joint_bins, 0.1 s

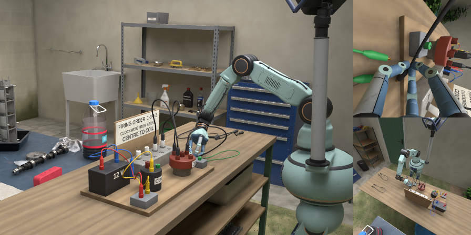R joints 5 54 91 -124 -67 67, 485 143 888, -19 78 -60, 46 61 65, 1, tips 0 -14 148, 6 2 149, -5 2 149. Torso joints 311. Base. Camera -282 1692 1491, 48 -85 -24, -87 -50 3

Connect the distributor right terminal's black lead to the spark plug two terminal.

128 128 128 128 128 128 108 128 129 126 127 128 125 129 127 125 128 128 128 128
